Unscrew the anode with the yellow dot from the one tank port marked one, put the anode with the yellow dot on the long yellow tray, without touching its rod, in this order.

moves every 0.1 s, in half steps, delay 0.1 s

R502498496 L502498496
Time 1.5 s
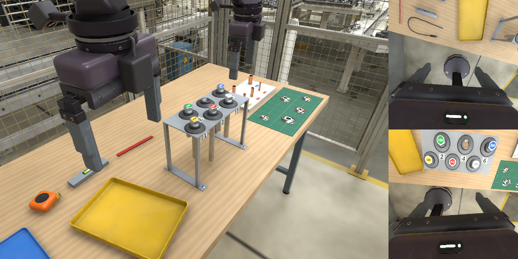C536 R529568414500600500549500587110e602482399 L475553318500600500549500587110e505471248

R503498497
R504494502501500501500
R508488509503500503500
R511484515504500504500
R514480522504502504500
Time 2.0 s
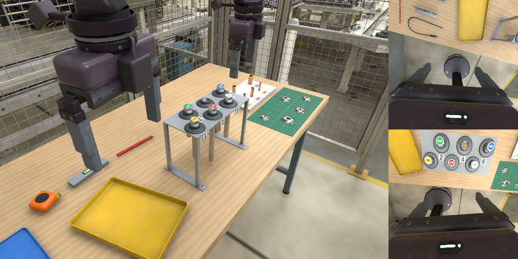C536 R530567416498600501549500587110e604482400 L474552318500600500549500587110e505471248

R520474528505502506500
R525468534508502509500
R530466540508500509500
R535464542509500510500e542510508
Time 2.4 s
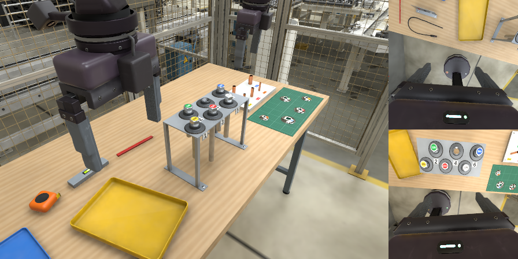C536 R534561423493600505550499587110e613482401 L474552318500600500549500587110e505471248

R539462543509502510500
R543464545509502513500
R544464543509500513500
R549468539509500513500
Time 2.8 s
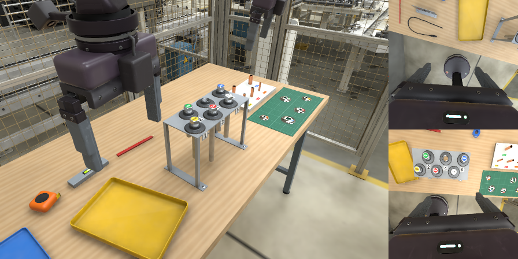C536 R543553434483598512551498586110e627486402 L475552318500600500549500587110e505471248

R552474537509500513500
R553484535504504513500
R555500531495512515500
R552524526485520516500e548558503 L500500497
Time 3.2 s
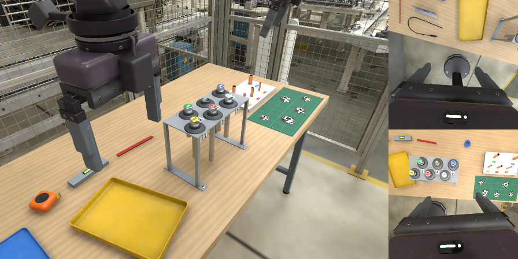C536 R554549443473595516553501585110e641496403 L475552318500600500549500587110e505471248

R547546517474528518500e537558502
R538562506464532519500e533562500
R526574493455532519500e521566503
R508580479452530519500e508568503
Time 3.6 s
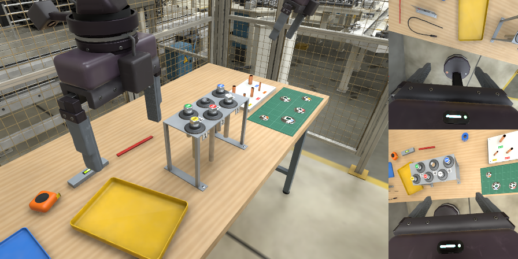C536 R563560447461592501567528569110e649512403 L475552318500600500549500587110e505471248

R491584465451528517500e500572503
R470582452450522516500e484576506
R454580437448516514500e471576507
R431570423448510514500e456576508
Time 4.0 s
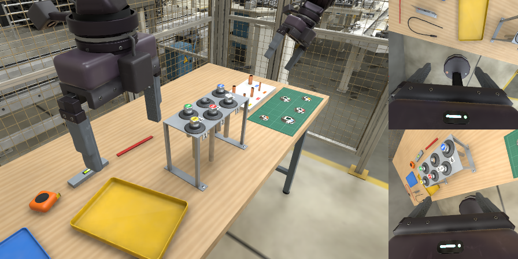C536 R559579440448582475572558538110e646529404 L475553318500600500549500587110e505471248

R417562411451504509500e440572508
R405546403454500506500e427566506
R397532397456496505500e416558505
R394520391462490502500e406544503
